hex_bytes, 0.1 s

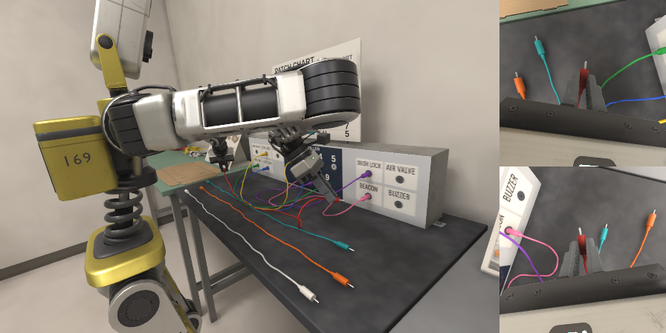R 183 253 566, 51 82 -27, -46 -1 -89, 13. L -159 288 1101, -4 82 57, 100 0 7, 12. Base. Camera 371, -3 26 97, 99 12 0

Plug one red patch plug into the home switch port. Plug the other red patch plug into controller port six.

7896F377A86F805752FF585483D7D979F80088EFFF800800800
